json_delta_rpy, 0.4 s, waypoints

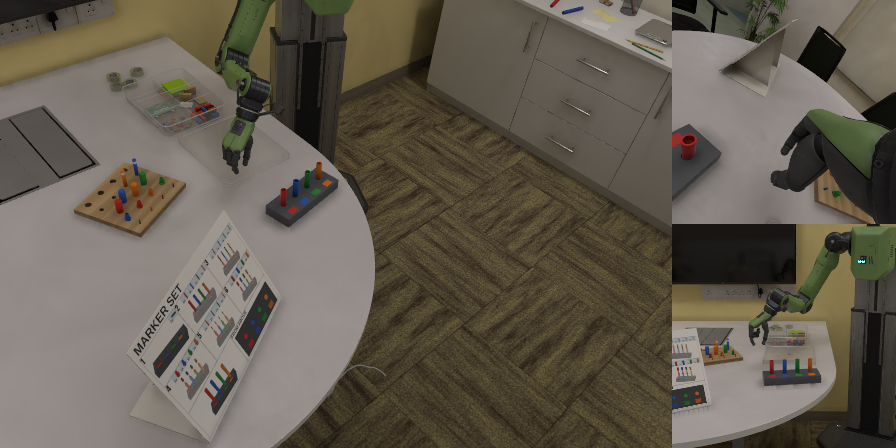R 500 -367 140, 0 0 -100, 71 -71 0, 16, tips 16 25 125, 15 68 126, 6 43 74, -10 40 65. Base. Camera 1827 -589 1247, -66 27 -70, 30 95 8

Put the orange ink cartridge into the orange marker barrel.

{"arm": {"position": {"x": -21.8, "y": -86.3, "z": 2.6}, "rotation": {"roll": -0.2, "pitch": 0.4, "yaw": -24.6}, "thumb": {"thumb_x": 0.0, "thumb_y": 0.1, "thumb_z": 0.0}, "index": {"index_x": 0.5, "index_y": 0.5, "index_z": -0.3}, "middle": {"middle_x": -0.3, "middle_y": 0.1, "middle_z": 0.5}, "ring": {"ring_x": 0.0, "ring_y": -0.1, "ring_z": 0.6}}}
